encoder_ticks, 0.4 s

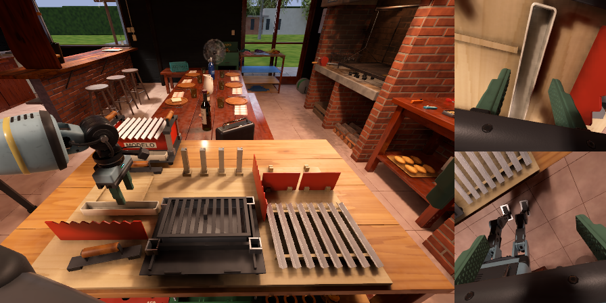R joints -12 137 43 113 -46 83 -133, 350 -253 334, 0 0 -100, 0 -100 0, 110. L joints 119 75 -117 106 -87 81 138, 397 438 98, -1 0 -100, -95 -31 1, 50. Torso joints 512. Base. Head 17 34. Camera 104 26 526, 79 24 -56, 29 -96 0
1907,3610,2535,3333,1527,2994,532,110,3404,2896,713,3258,1061,2975,3619,50,512,0,0,2048,2240,2439

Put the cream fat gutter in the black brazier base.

1907,3609,2534,3334,1527,2994,532,110,3343,2902,697,3237,1029,2908,3592,50,512,0,0,2048,2240,2439
